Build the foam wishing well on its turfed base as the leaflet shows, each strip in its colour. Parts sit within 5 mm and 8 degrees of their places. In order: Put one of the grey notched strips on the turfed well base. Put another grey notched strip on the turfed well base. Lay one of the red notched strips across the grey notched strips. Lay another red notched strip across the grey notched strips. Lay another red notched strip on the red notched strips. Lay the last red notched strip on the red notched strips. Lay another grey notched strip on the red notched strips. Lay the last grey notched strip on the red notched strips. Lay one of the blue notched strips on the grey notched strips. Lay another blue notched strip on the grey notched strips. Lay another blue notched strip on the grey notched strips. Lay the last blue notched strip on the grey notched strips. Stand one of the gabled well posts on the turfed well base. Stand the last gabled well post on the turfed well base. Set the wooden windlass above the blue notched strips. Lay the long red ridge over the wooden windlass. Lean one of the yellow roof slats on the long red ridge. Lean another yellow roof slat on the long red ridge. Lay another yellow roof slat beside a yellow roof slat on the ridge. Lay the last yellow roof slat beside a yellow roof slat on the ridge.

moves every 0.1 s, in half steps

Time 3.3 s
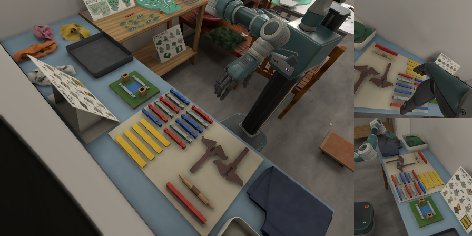C555 R562625367500600500413500451096t515488623i521606624m504606625r487607622l472604602e554588457

R503500499
Rm500498500
Ri498500500m500481499r500489501l500498501
Ri496500500m500456485r500458494l502476507
Ri495500500m502446462r502437467l506446496
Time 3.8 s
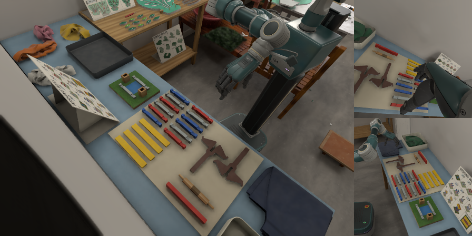C555 R562626367500600500413500451085t515488623i518605624m504570616r487574619l473587608e554588457

Rm502461457r503452448l507440467
Ri498500500m502485471l505464455
Rm501496488l501491467
Rm500499494l500501486
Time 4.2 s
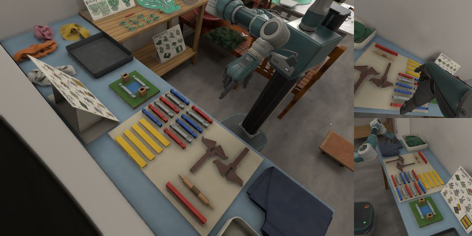C555 R562626367500600500413500451072t515488623i515605624m506543578r490540571l479538564e554589457

Rm500500496r500500498l500501496
Rr500501496l500501497 B501498501
B503492504
Rr500500498 B506483508
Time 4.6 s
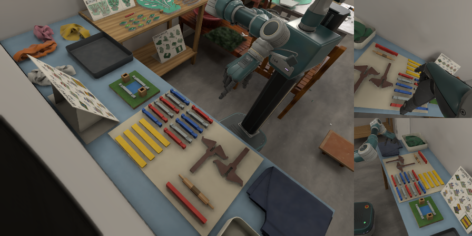C555 R562626367500600500413500450072t515488623i515606624m506544575r490540567l478539560e553589457

B510474512
B513466516
B516460520
B518454523
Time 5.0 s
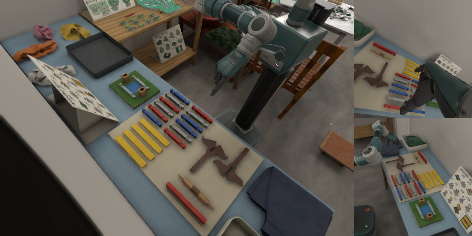C555 R553626373500600500416500446072t515488623i515606624m506544575r490540567l478539560e542589461

R504498502 B520450524
B521446526
B522444527
B522443528
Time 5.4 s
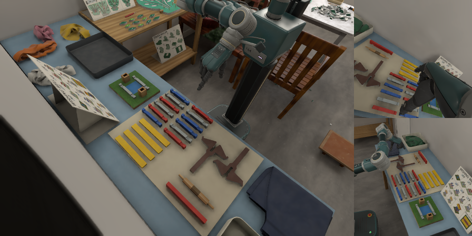C555 R540625380500600500420500439072t515488623i515606624m506544575r490540567l478539560e522589467

B522444528
B522445527
B521448526
B519452523
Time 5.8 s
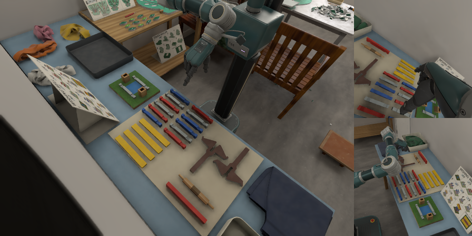C555 R526626385500600500426500433072t515488623i515606624m506544575r490540567l478539560e502588470

B516457521
B514464518
B511471515
B508479510
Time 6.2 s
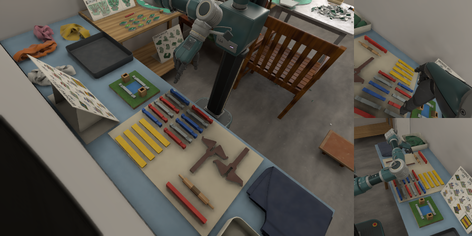C555 R518626388500600500429500430072t515488623i515606624m506544575r490540567l478539560e487588472

B505487506
hold
hold
B500500500
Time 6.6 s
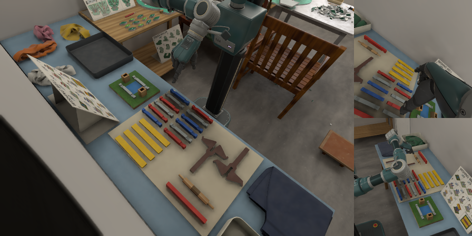C555 R517625388500600500429500429072t515488623i515606624m506544575r490540567l478539560e485588472

hold
R503502499498500495500
R512506497496500489500
R524510491494502484500e496508500
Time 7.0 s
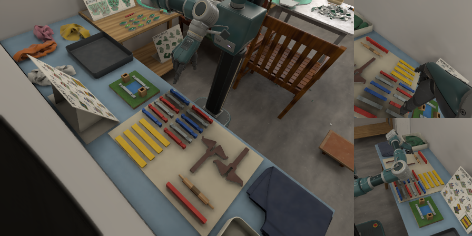C555 R518626388505600498429502429072t515488623i515606624m506544575r490540567l478539560e484590473

R532514488492502479500e496510500
R541516488491502472500e493514501
R548516487489504462500e490520502
R556514484488506455500e489522504
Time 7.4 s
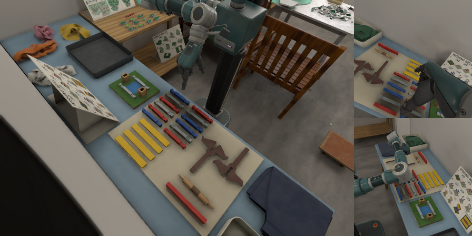C555 R527630385528595491429514431072t515488623i515606624m506544575r490540567l478539560e482592473

R563512483489508448500e489524504
R569506484487510441500e487530505
R573498485489514433500e483536508
R575490486492518426500e486534507
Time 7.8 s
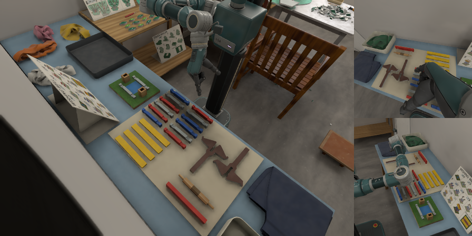C555 R543630381565573479436539434072t515488623i515606624m506544575r490540567l478539560e480597474

R574480488496520419500e485538509
R569468488499522411500e484540510
R560454488504524405500e484544510
R545444488507526400500e486546511
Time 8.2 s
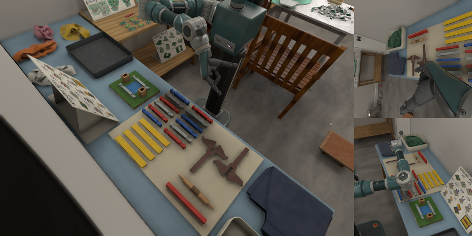C555 R557620377592520466463574444072t515488623i515606624m506544575r490540567l478539560e477605475

R530436487512528393500e484550515
R510432487518528389500e487550514
R490430484522528385500e489550515
R473436483526526382500e489558515
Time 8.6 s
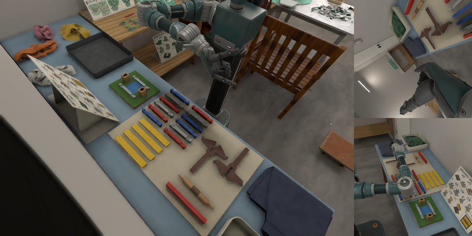C555 R557603373571456445522588458072t515488623i515606624m506544575r490540567l478539560e474614478

R468444483529520379500e493554506
R473458483534514375500
R473478481539510373500
R470492479539506373500e509554485
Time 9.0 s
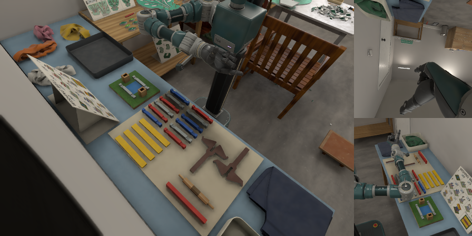C555 R547595369510435425584546471072t515488623i515606624m506544575r490540567l478539560e474623478

R463512481539506373500e511552485
R459530483539506373500e513556486
R457548484537508376500e516554485
R458566487536510380500e515548487
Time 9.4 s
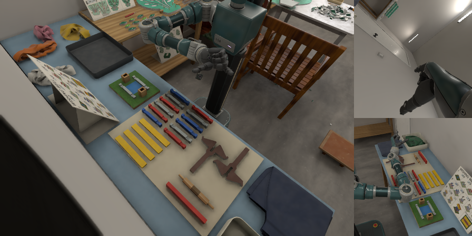C555 R536604365460474412590469468072t515488623i515606624m506544575r490540567l478539560e477633475

R461578493533512385500e517546488
R469588501531516391500e516544490
R474594508530518397500e518540491
R483598514527522403500e517538492
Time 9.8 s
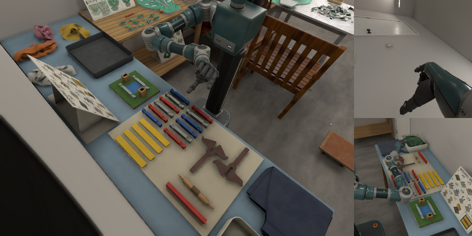C555 R528625365452532418539424448072t515488623i515606624m506544575r490540567l478539560e480642473

R488598521526526411500e518536491
R496596529524528419500e518532491
R500590533522530429500e517530492
R503582537522530438500e516526494
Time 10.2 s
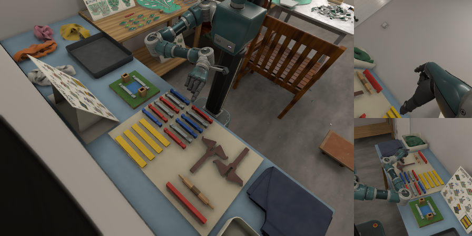C555 R527647372467568435482428433072t515488623i515606624m506544575r490540567l478539560e484650472

R507576538521530446500e516524494
R507568538519530454500e513522495
R508560539517528459500e513520495
R509548537515524467500e511516496
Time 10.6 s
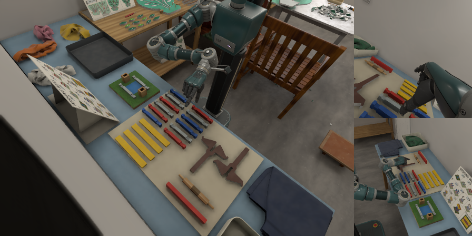C555 R528661381481584450447448433072t515488623i515606624m506544575r490540567l478539560e487655471

R509540533514520474500e510514498
R509532528512518479500e508510497
R508526521509514485500e505508498
R506518516507510490500e505506498
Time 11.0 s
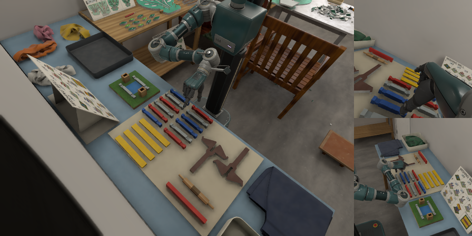C555 R530668387488590458433462437072t515488623i515606624m506544575r490540567l478539560e488657471

R505508509503506495500e503504499
R505502504
hold
hold
R503500499
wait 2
R504500500
hold
